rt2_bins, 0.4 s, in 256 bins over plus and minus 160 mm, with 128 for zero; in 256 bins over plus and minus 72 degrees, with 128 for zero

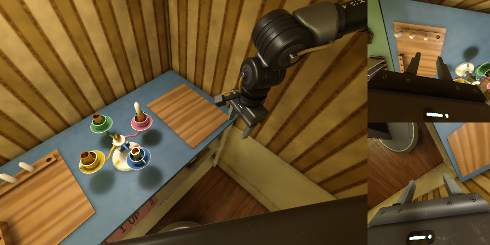R 409 -234 1081, 0 0 -100, 97 24 0, 70. L 515 600 1044, 0 -1 -100, 49 -87 1, 40. Base. Camera 122 -11 1529, 59 -10 -80, -16 -99 0

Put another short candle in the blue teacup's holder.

0 128 128 128 128 128 128 93 126 138 54 128 128 148 161 128 128 128
